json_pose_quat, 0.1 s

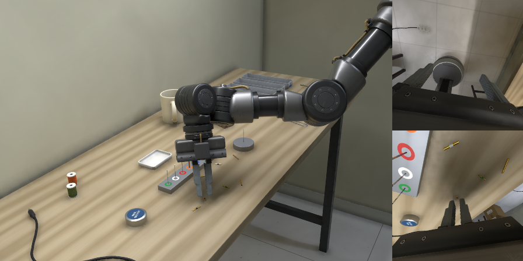R 598 -531 26, 26 27 -93, -72 69 0, 12. L 510 -53 223, 0 0 -100, 0 -100 0, 110. Camera 1218 -20 562, -69 -58 -43, -63 78 -5
{"right": {"position": [0.598, -0.531, 0.026], "rotation": [0.174, -0.387, 0.902, 0.074], "gripper": 0.012}, "left": {"position": [0.510, -0.053, 0.223], "rotation": [0.001, -1.000, 0.000, 0.000], "gripper": 0.110}}

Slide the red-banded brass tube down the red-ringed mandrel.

{"right": {"position": [0.599, -0.531, 0.019], "rotation": [0.173, -0.397, 0.898, 0.076]}}
